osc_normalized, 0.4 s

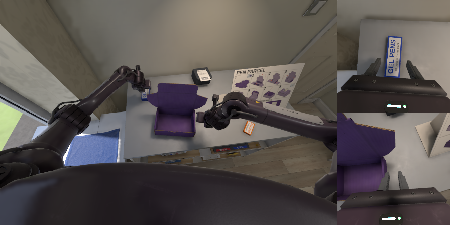R 455 -161 910, 50 -1 -86, -2 -100 0, 24. L 683 217 854, 46 6 -88, 13 -99 0, 73. Base. Camera 125 5 1486, 52 4 -86, 8 -100 0

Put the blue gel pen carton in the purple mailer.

[0.000, 0.000, 0.000, 0.000, 0.000, 0.000, 0.57, 0.142, 0.012, -0.253, 0.000, 0.000, 0.000, -0.28, 0.000, 0.000, 0.000]
